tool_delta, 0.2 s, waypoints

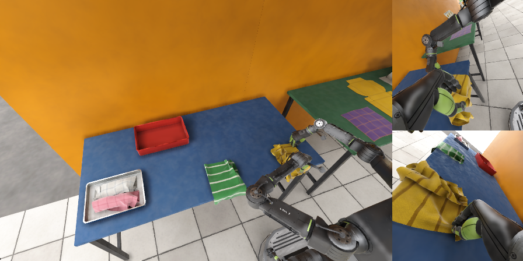R 690 1085 819, -2 100 -6, -100 -2 -2, 0, tips 14 38 125, 20 51 126, 5 53 126, -13 47 121, -27 49 110. L 618 981 571, 18 98 -6, -66 8 -75, 32, tips 15 -23 125, 21 -70 126, 4 -70 125, -12 -71 122, -28 -73 109. Base. Camera 1909, -1 74 67, 100 2 0

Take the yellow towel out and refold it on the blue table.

R489503496500502502501t504534483i499482492m500491495r500501500l500500500 L500500500500500500499t500500500i500501500m500500500r500499500l500500500 B500500500
